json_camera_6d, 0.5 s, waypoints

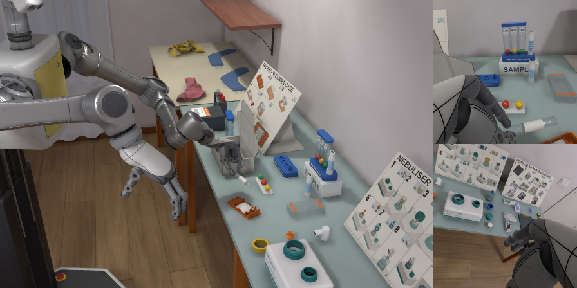R -138 120 988, -17 84 52, 94 29 -16, 104, tips 9 -10 133, 25 112 135, 6 113 135, -11 113 131. L 68 95 1620, 29 95 8, -80 29 -52, 1, tips 17 -38 134, 17 -61 135, 7 -48 68, -11 -46 60. Base. Camera 965, 0 -88 -48
{"right": {"position": [-0.138, 0.120, 0.988], "rotation": [0.290, -0.464, 0.837, 0.942, 0.291, -0.165], "gripper": 0.104, "thumb": [0.009, -0.010, 0.133], "index": [0.025, 0.112, 0.135], "middle": [0.006, 0.113, 0.135], "ring": [-0.011, 0.113, 0.131]}, "left": {"position": [0.068, 0.095, 1.620], "rotation": [0.517, -0.087, -0.852, -0.805, 0.290, -0.518], "gripper": 0.001, "thumb": [0.017, -0.038, 0.134], "index": [0.017, -0.061, 0.135], "middle": [0.007, -0.048, 0.068], "ring": [-0.011, -0.046, 0.060]}, "base": [0.000, 0.000, 0.000]}

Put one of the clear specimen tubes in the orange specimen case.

{"right": {"position": [-0.138, 0.120, 0.988], "rotation": [0.289, -0.465, 0.837, 0.943, 0.290, -0.165], "gripper": 0.104, "thumb": [0.009, -0.010, 0.133], "index": [0.025, 0.112, 0.135], "middle": [0.007, 0.113, 0.135], "ring": [-0.011, 0.113, 0.131]}, "left": {"position": [0.081, 0.144, 1.595], "rotation": [0.497, -0.181, -0.849, -0.797, 0.293, -0.529], "gripper": 0.000, "thumb": [0.016, -0.057, 0.127], "index": [0.020, -0.043, 0.127], "middle": [0.007, -0.048, 0.068], "ring": [-0.011, -0.046, 0.060]}, "base": [0.000, 0.000, 0.000]}
